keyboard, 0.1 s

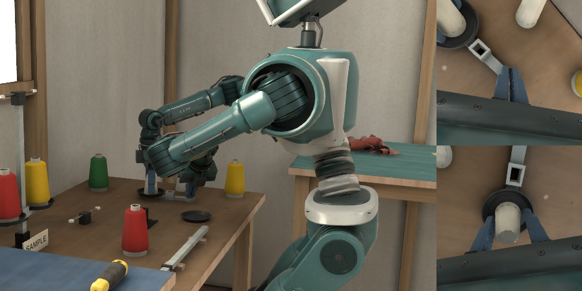R -192 514 1836, 0 100 -1, 22 -1 -97, 48. L -68 523 1817, -21 83 52, 93 0 37, 5. Base. Camera 550, 1 20 98, 100 -4 0

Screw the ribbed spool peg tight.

R> e1 x40 L> x4
